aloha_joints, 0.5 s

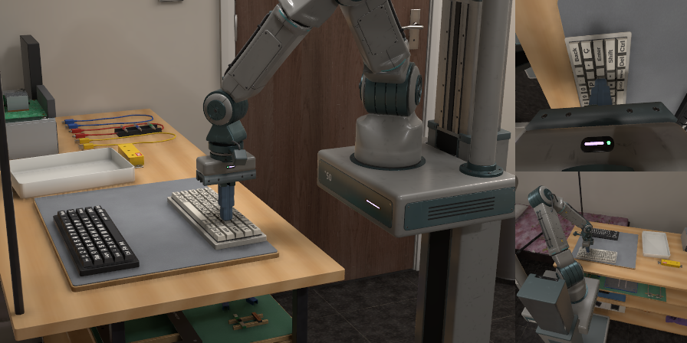R joints -47 43 -52 128 59 38 39, 449 23 54, 1 -1 -100, 100 3 1, 0. Torso joints 526. Base. Camera 988 1479 646, -37 -88 -31, -92 39 0
[-0.817, 0.749, -0.909, 2.236, 1.036, 0.664, 0.677, 0.00, 0.526, 0.000, 0.000, 0.000]

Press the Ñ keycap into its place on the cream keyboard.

[-0.773, 0.784, -0.852, 2.228, 1.089, 0.634, 0.637, 0.00, 0.525, 0.000, 0.000, 0.000]
